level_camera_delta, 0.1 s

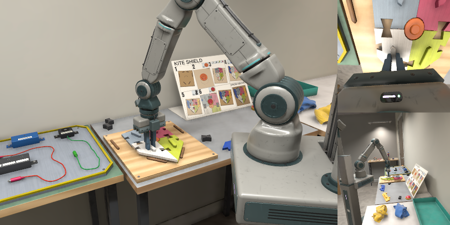R -76 524 993, 0 100 0, 81 0 58, 12. Base. Camera 569, -1 37 93, 100 1 0

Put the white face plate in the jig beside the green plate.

R500506500500500500488 B500500500
